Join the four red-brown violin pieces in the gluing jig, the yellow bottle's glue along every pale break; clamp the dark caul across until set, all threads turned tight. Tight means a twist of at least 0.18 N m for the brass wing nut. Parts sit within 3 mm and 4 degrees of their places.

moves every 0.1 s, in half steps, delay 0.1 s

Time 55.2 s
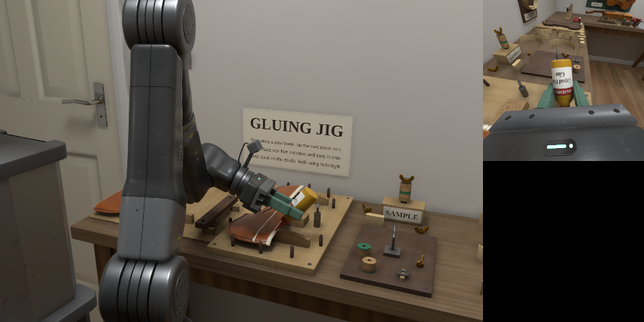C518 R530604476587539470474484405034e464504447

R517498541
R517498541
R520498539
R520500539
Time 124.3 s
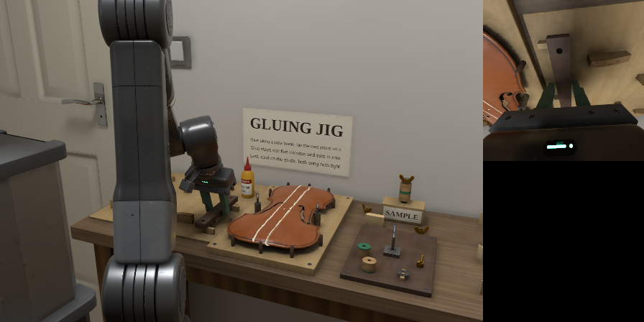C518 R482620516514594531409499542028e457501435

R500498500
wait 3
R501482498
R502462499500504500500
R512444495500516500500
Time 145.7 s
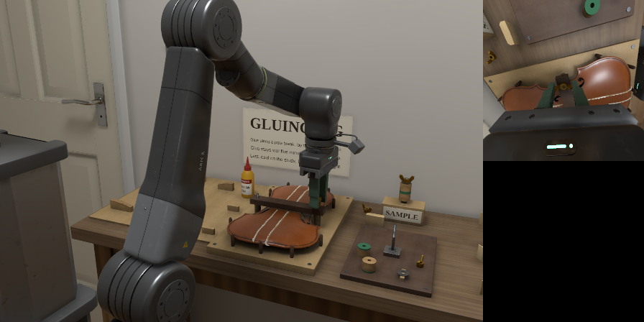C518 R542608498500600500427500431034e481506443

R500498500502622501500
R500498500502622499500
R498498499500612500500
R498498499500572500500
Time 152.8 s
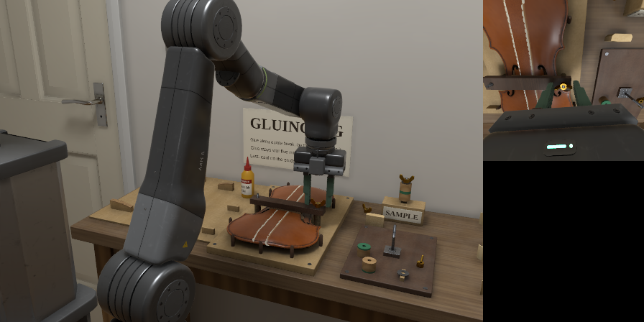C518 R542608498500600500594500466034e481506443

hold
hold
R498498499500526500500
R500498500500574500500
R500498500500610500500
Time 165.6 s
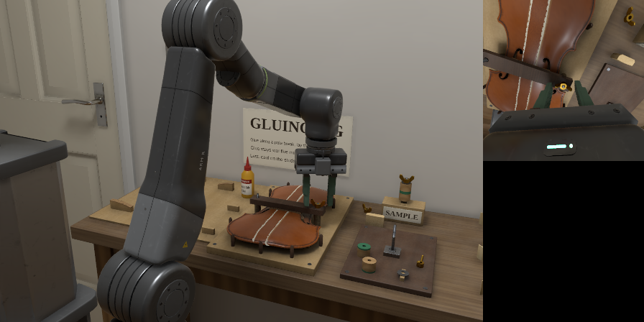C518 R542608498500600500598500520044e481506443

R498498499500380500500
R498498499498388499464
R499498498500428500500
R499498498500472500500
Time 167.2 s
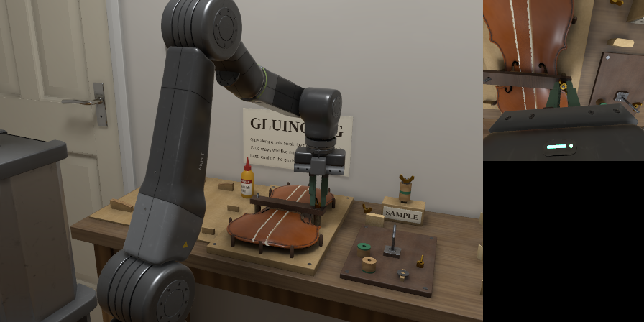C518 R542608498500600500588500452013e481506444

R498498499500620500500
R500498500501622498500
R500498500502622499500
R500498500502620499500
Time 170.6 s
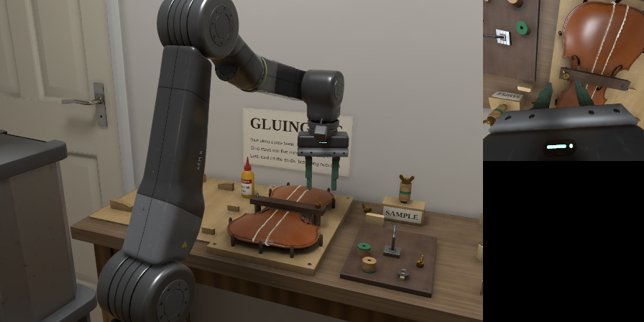C518 R544598500502600499400502509045e480505442

R550498536493418494500
R551506538495416494500
R551510538495416494500
R553514539496416493500
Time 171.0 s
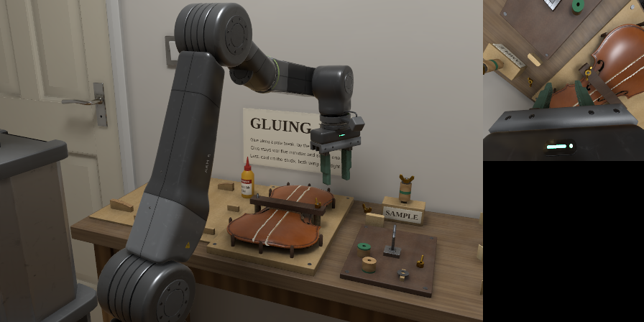C518 R555598508507600497413505451045e486509450

R553518540496416493500
R553520540495416494500
R551524540493418494500
R549530537496418493500
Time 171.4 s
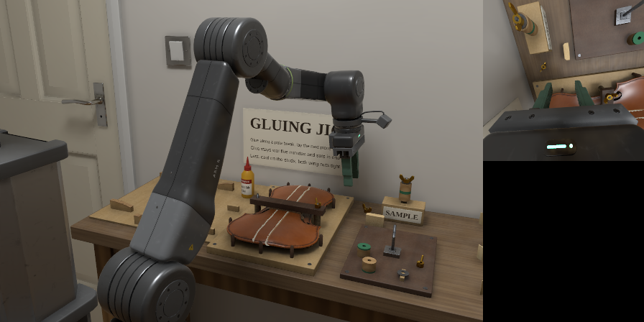C518 R567601516512599500458505409045e493516458

R546534534496420493500
R539536530495426494500
R530536525495436494500
R518538516497452495500
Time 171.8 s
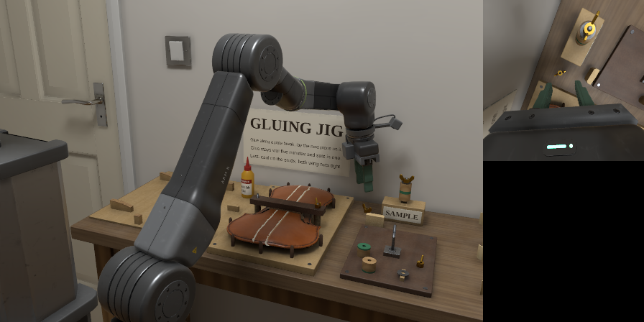C518 R577609524515599504515502401045e500523465

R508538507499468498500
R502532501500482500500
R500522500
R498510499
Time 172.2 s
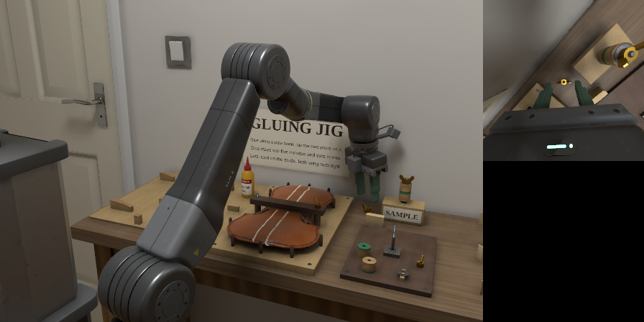C518 R580617526515599507541500409045e504526467

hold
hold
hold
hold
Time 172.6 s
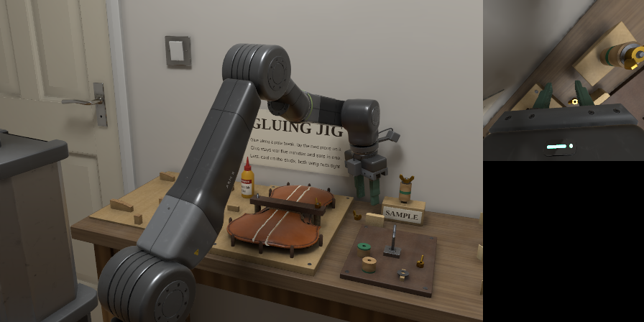C518 R580618526516599507541500409045e504527468

hold
R495480494501500498479
R489462488500498500500
R484454483498484501500
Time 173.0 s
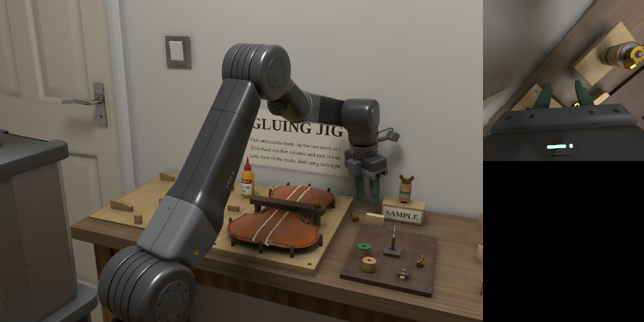C518 R579616526516598507541500409045e502525466

R483462478496466501500
R480472477493444502500
R479480479491426504500
R480490482488416505500
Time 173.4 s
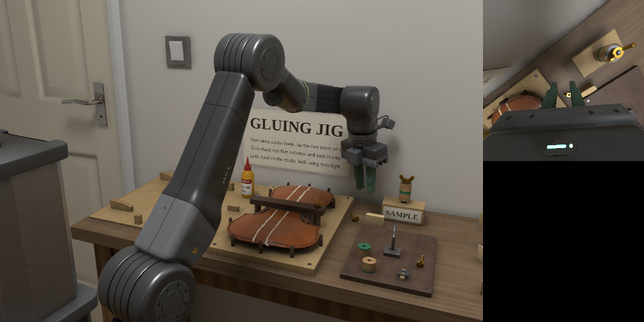C518 R576609522513599508562498421024e500521462

R482498482488412505500
R484506483490412505500
R486510483491414504500
R487518486491422504500
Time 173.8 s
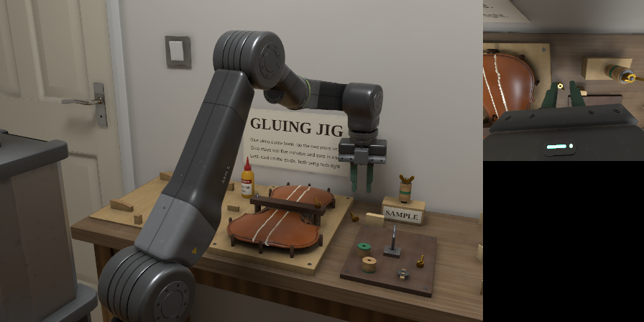C518 R572609518504600505598497481024e501520461

R489522488491430504500
R492530491493446502500
R495532494496462501500
R497530497498480501500
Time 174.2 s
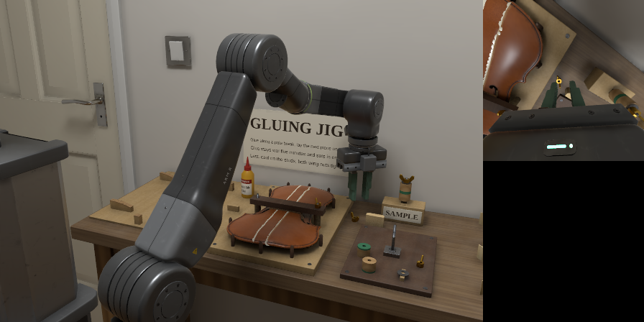C518 R570615516501600501596499527024e502522463

R499524498
R499512498
hold
hold
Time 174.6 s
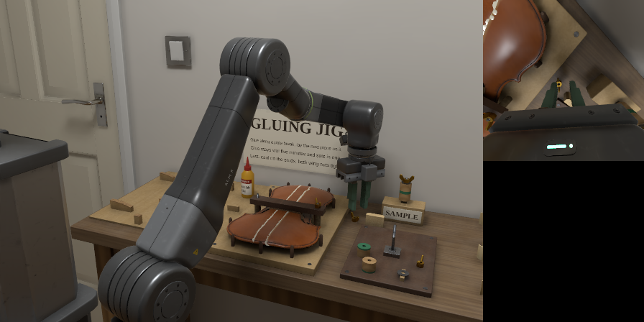C518 R570619516500600500594500533024e503523464

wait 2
R497480497
R495462496
R492460493
R490476491500502500500
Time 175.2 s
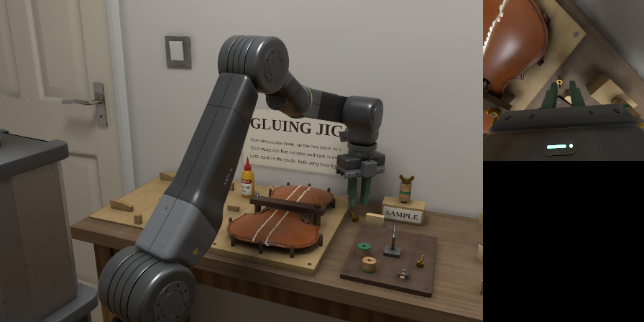C518 R570614515500600500594500533024e501521462

R491504489
R492528491500502500500
R493534494
R497524497
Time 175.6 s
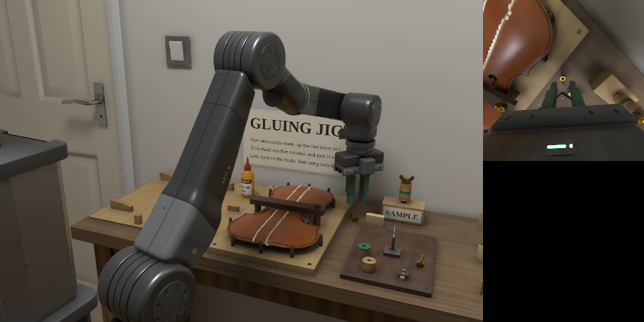C518 R568615514500600500595500532024e501521461

R497512497
hold
hold
hold
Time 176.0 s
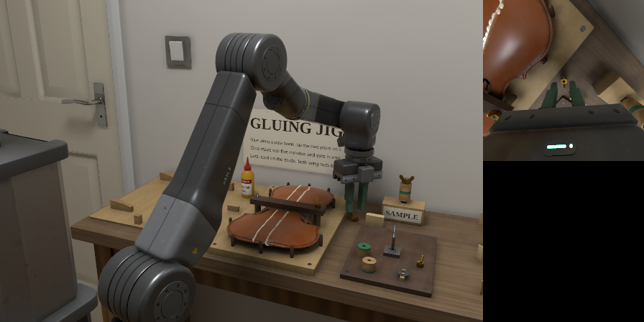C518 R568619513500600500595500531024e501521462

hold
R499514498500502500500
R499530498
R499532498
R499522498
R499512498
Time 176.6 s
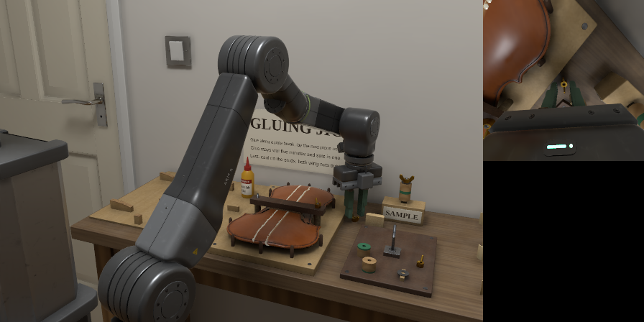C518 R568624513500600500595500531024e502523463

hold
hold
R498496499500500500483
hold
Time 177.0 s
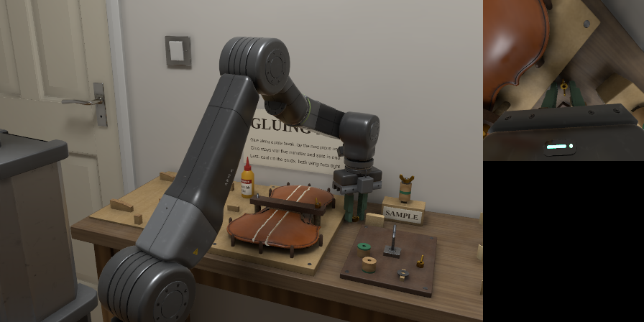C518 R568626513500600500595500531024e503523464

hold
hold
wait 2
R500482500
R496462499
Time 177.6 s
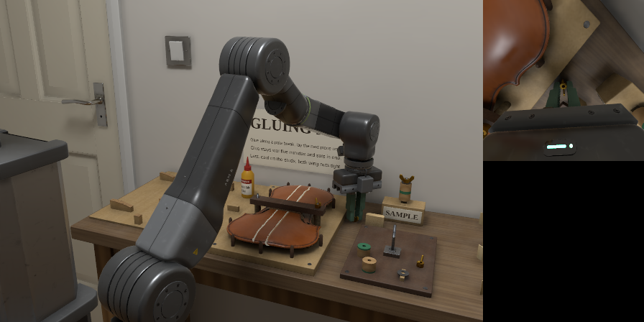C518 R568625513500600500595500531013e503523464

R482444499500492500500
R461436499500484500500
R433432501500476500500
R410434501500472500500
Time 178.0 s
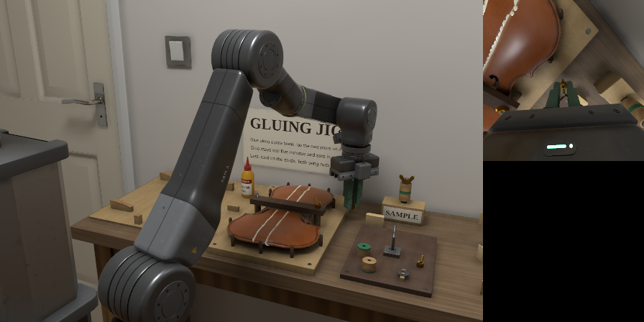C518 R564615513500600500593500536013e498519460

R398438501500472500500
R391446501500472500500
R389454501499470502500
R387458500499470502500
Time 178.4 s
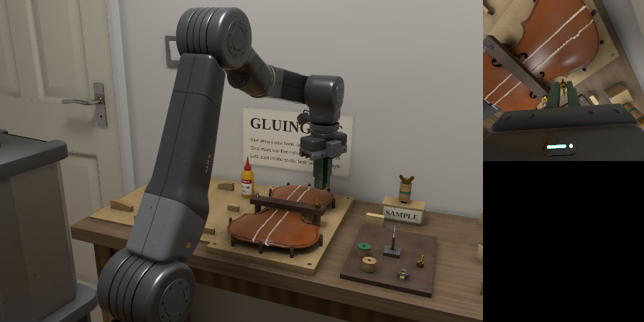C518 R544602514501600500584499554013e483509452

R389464503499472502500
R391472501500472500500
R402484500500472500500
R415496500501474502500
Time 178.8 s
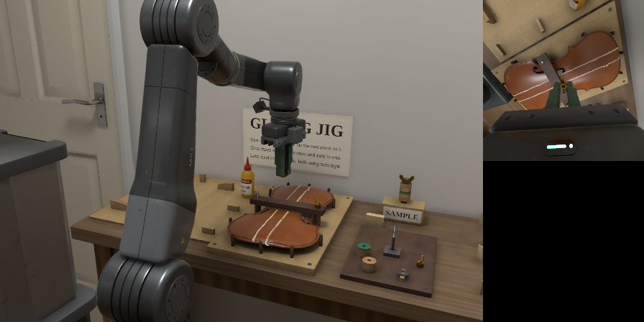C518 R517594515501600500568500573013e468503441

R439514501501478502500
R463526499500484500500
R484530499
R496522501
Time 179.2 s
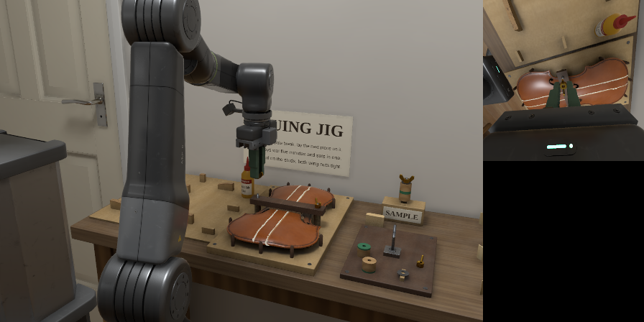C518 R506597515500600500558500582013e466502440

R501512498
hold
hold
hold
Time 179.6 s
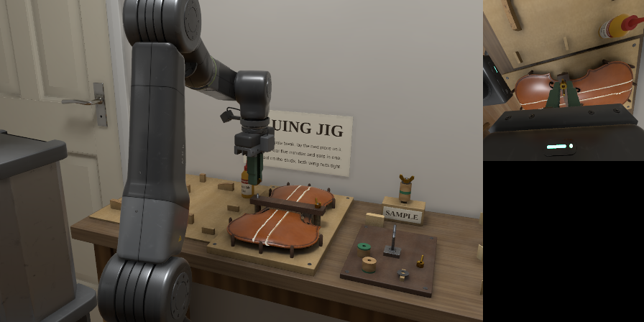C518 R506600515500600500557500582013e466503441

hold
R506510495
R511520491
R509522492
R504518495
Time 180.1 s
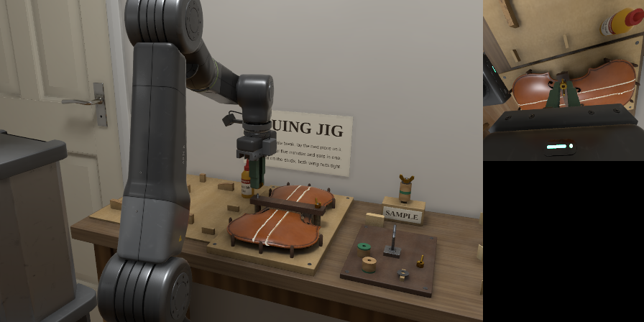C518 R507603514500600500557500582013e467503442

R501516498
R501514498
R500512500
R499510498
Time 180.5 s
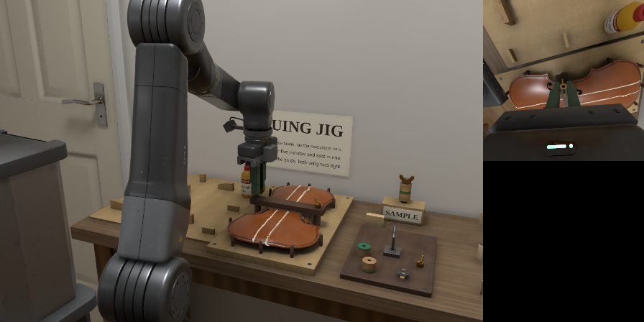C518 R507607514500600500557500582013e467503443

hold
hold
R499500498500498500531
hold
hold
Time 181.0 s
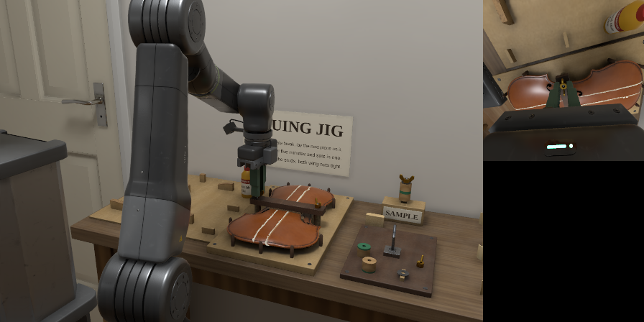C518 R507608514500600500557500582013e467503444

hold
hold
hold
hold
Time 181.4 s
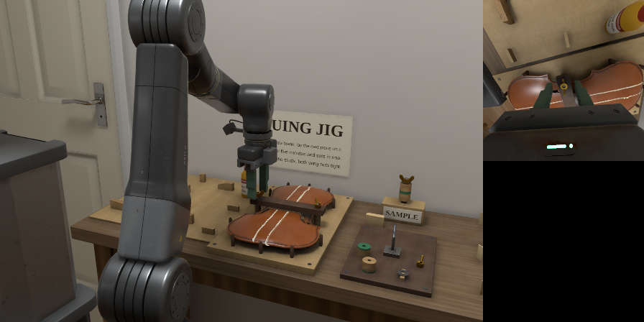C518 R507608514500600500556500583044e467503444

R500498500500488500500
R500498500500470500500
R501498498500450500500
R501498498500432500500
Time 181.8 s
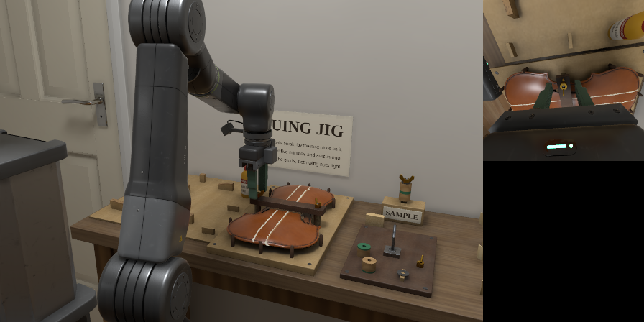C518 R507608514500600500543500590044e467504444

R499498498502414501500
R498500499502404501500
R498500499500402500500
R500500500500408500500
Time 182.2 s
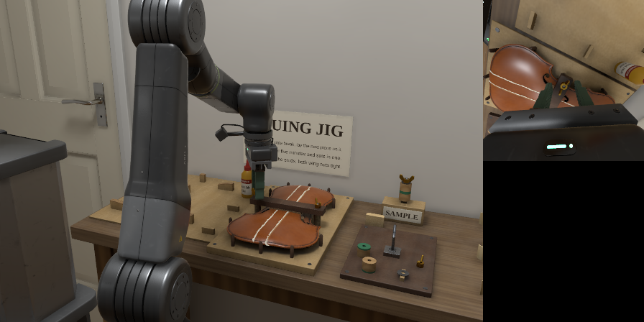C518 R507608514500600501481499598044e467503444

R499498498500420500500
R499498498500432500500
R499498498500444500500
R501500498500456500500
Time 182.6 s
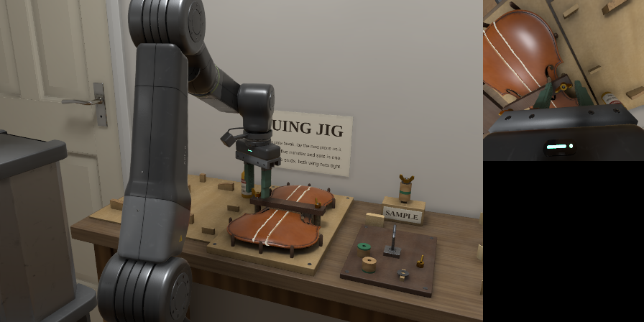C518 R507608514500600500431500573044e467503444

R501500498500468500500
R500498500500480500460
R498498499500492500460
R499498498500498500460
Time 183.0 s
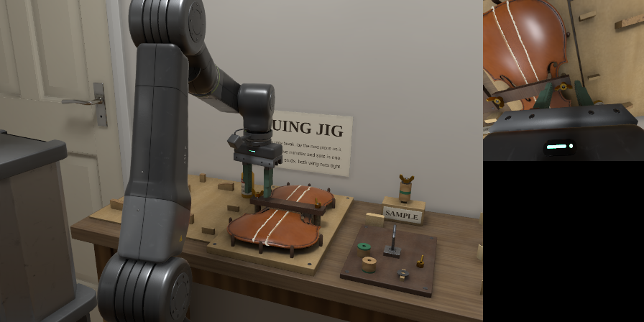C518 R507608514500600500418500557044e467504444

hold
R501498498502500501466
hold
R501498498500508500500
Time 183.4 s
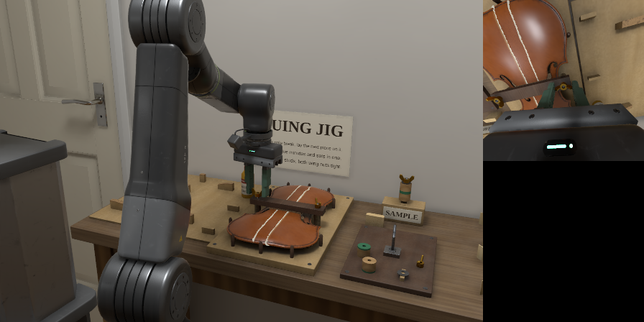C518 R507608514500600500417499556034e467503444

R501498498500548500500
R499498498500592500500
R501498498500614500500
R501498498500618500500
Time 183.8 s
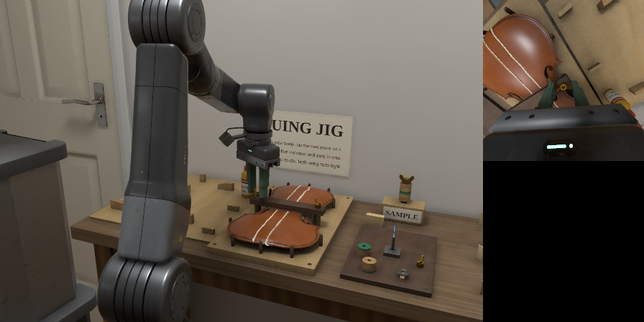C518 R507608514500600500460499592034e467503444

R501498498500620500500
R501498498500620500500
R501498498500618500500
R501498498499618502500
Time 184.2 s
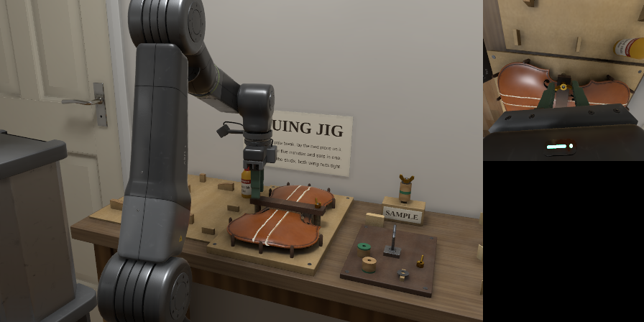C518 R507608514500600501545500589034e467503444

R499498498499618502500
R499498498498620499500
R499498496498620499500
R499498496499618502500
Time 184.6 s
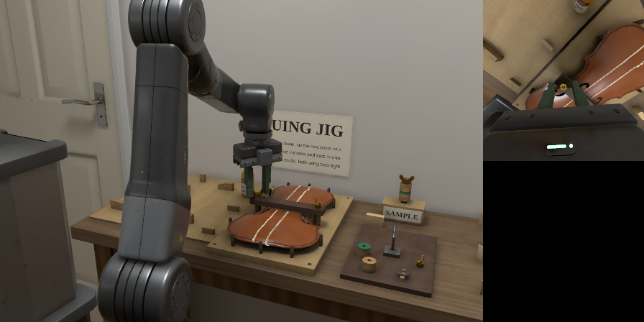C518 R507608514500600500594500533034e467503444

R499498496499618502500
R499498496499620502500
R499498498499620502500
R499498498499618502500
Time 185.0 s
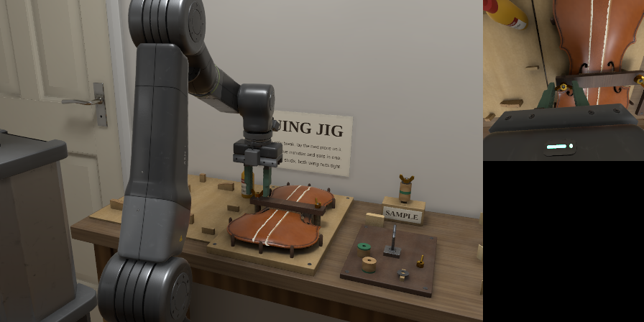C518 R507608514500600500579500439034e467504444

R499498498499618502500
R499498498499618502500
R499498498500618500500
R499498498500620500500
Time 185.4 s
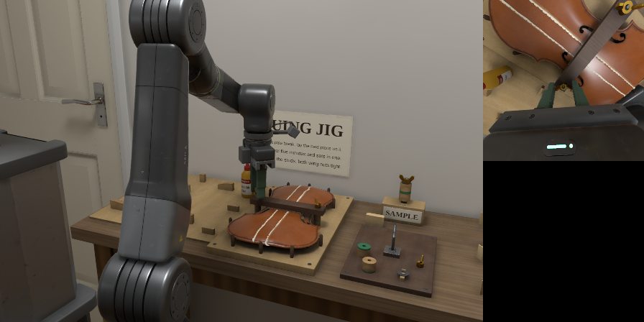C518 R507608514500600500516500401034e468504444

R499498498500620500500
R499498498500618500500
R499498498500618500500
R499498498500620500500
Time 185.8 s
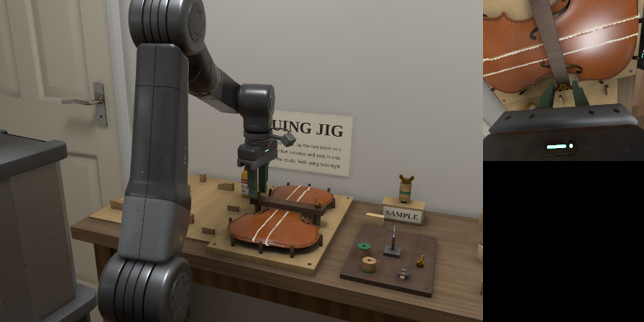C518 R507608514500600500426500432034e467504444

R498498499500620500500
R498498499500610500510
R498498499500570500500
hold
